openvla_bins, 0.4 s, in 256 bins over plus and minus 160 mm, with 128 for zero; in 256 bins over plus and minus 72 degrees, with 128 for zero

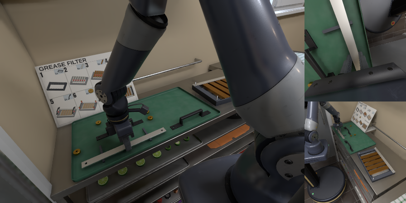R -93 156 520, 10 84 52, 44 43 -78, 23. Base. Camera 417, -10 -85 -52

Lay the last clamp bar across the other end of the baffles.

140 98 119 128 128 128 28 128 128 128
